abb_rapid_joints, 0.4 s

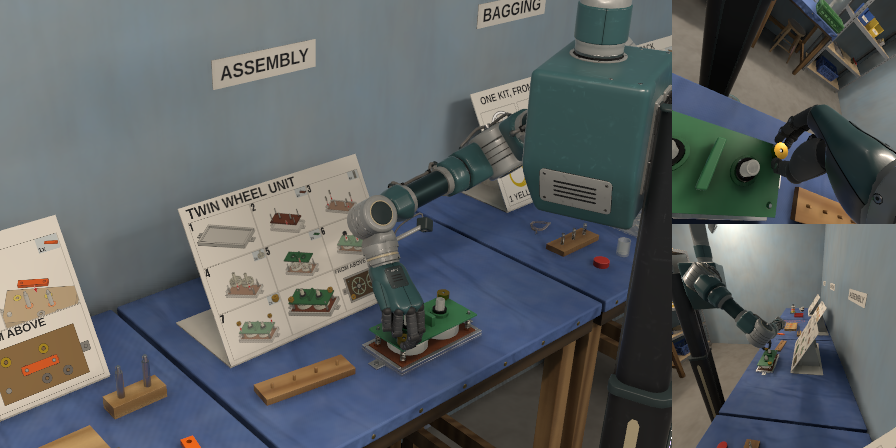R joints 44 25 -81 95 85 -76 -85, 317 41 66, 0 0 -100, -83 56 0, 20, tips 14 28 125, 24 63 126, 6 63 125, -10 40 66, -21 39 59. Torso joints 842. Base. Camera -258 1300 980, 44 -78 -45, -87 -50 1
MoveAbsJ [44.1,25.4,-80.6,95.0,85.0,-76.0,-84.5], vmax, fine, tool0;
g_MoveTo 19.7;
Set_thumb [14.4,28.0,124.7];
Set_index [23.9,63.0,125.7];
Set_middle [6.4,62.5,125.4];
Set_ring [-10.1,40.2,66.1];
Set_little [-21.4,39.1,59.3];
Set_torso [842.3];
Set_base [0.0,0.0,0.0];

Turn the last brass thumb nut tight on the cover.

MoveAbsJ [29.9,36.5,-72.5,111.2,56.9,-53.6,-30.8], vmax, fine, tool0;
g_MoveTo 3.8;
Set_thumb [15.8,37.7,122.8];
Set_index [23.1,60.4,124.3];
Set_middle [6.5,57.4,123.7];
Set_ring [-10.0,40.1,61.0];
Set_little [-20.4,39.6,55.6];
Set_base [-0.1,0.1,0.0];
